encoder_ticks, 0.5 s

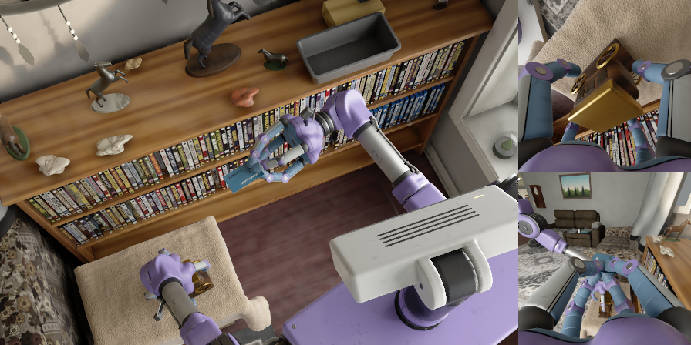R joints 5 7 88 132 -109 83, 507 -39 939, 0 100 0, 71 0 -71, 0, tips 0 -8 177, 8 3 178, -7 6 176, -16 -4 171. L joints 16 2 41 28 -59 -88, 514 252 455, 11 -12 -99, 11 99 -11, 136, tips 0 76 179, 68 0 178, 0 -80 179, -73 0 178. Camera -8 250 2257, 35 -20 -92, -57 -82 -4
2107,2122,3046,3549,803,2994,0,0,-8,177,8,3,178,-7,6,176,-16,-4,171,2225,2074,2511,2366,1376,1046,136,0,76,179,68,0,178,0,-80,179,-73,0,178

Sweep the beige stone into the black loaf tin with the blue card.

2107,2122,3046,3549,803,2994,0,0,11,164,-23,0,154,3,-20,156,-5,0,163,2225,2074,2511,2366,1376,1045,126,0,72,179,72,0,179,0,-73,179,-73,0,178
